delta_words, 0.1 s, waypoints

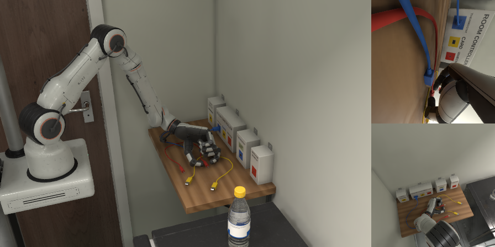R 51 927 1368, 28 49 -82, 95 0 32, 11, tips 25 43 155, 25 90 157, 9 62 105, -14 57 94, -30 55 85. Base. Camera 936, -2 47 88, 100 4 0

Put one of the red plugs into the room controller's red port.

R down 2 close 8t500505500i501493500m500500500r500500499l500500500 B500500500
